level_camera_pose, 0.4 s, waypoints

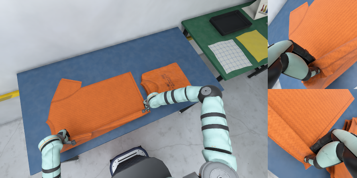R 152 948 264, 19 88 -43, -35 47 81, 0, tips 13 35 104, 15 47 105, 3 46 104. L -314 859 63, 12 96 -27, 38 -30 -87, 0, tips 12 -35 103, 16 -46 105, 3 -45 103. Base. Camera 1821, 6 91 41, 100 -6 0
R538737316519588457465547581000t500500500i500500500m500500500 L422715266512596473538470413000t500500500i500500500m500500500 B500500500

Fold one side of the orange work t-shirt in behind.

R537738319523583449468556576000t504526486i502482492m501492496 L417720276514594468538465414000t505476487i501517492m501506497
